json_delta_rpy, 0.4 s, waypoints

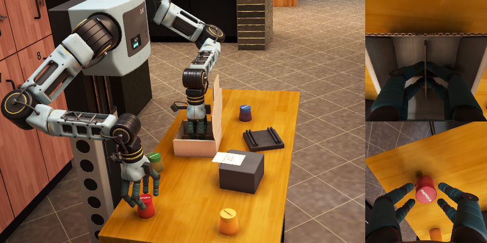R 250 -418 57, 9 5 -99, 27 96 7, 46, tips 19 -31 131, 19 31 131, -19 31 131, -19 -31 131. L 304 -13 38, 0 -2 -100, -7 100 -2, 0, tips 19 5 130, 19 -7 131, -19 -7 130, -19 6 130. Base. Camera 698 -1372 791, -28 85 -44, 96 28 -8

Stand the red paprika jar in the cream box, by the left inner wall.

{"right": {"position": {"x": 0.6, "y": 0.0, "z": -1.7}, "grip": 0.19, "thumb": {"thumb_x": 0.0, "thumb_y": 12.9, "thumb_z": 0.0}, "index": {"index_x": 0.0, "index_y": -12.0, "index_z": 0.0}, "middle": {"middle_x": 0.0, "middle_y": -12.0, "middle_z": 0.0}, "ring": {"ring_x": 0.0, "ring_y": 12.0, "ring_z": 0.0}}, "left": {"position": {"x": -0.1, "y": 0.2, "z": -2.3}, "rotation": {"roll": 0.1, "pitch": 0.1, "yaw": 0.0}, "thumb": {"thumb_x": 0.0, "thumb_y": 1.1, "thumb_z": 0.0}, "index": {"index_x": 0.0, "index_y": -1.0, "index_z": 0.0}, "middle": {"middle_x": 0.0, "middle_y": -1.1, "middle_z": 0.0}, "ring": {"ring_x": 0.0, "ring_y": 1.1, "ring_z": 0.0}}, "base": {"forward": 0.0, "left": -0.2, "turn_left": 0.0}}
